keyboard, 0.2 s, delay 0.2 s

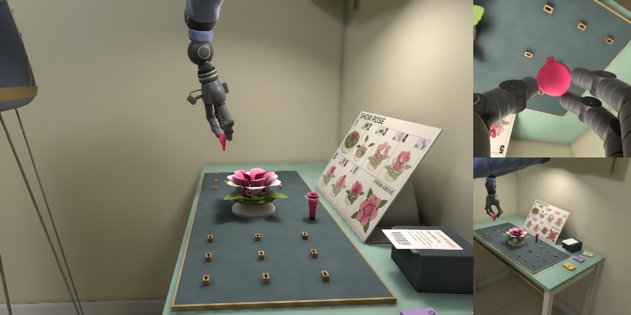R -41 165 1054, 24 95 22, -42 -10 90, 29, tips 0 -26 176, 15 29 178, -15 20 176. Base. Camera 1174, 0 23 97, 100 2 0

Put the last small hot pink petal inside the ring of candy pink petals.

> d19 s36 q8 x14
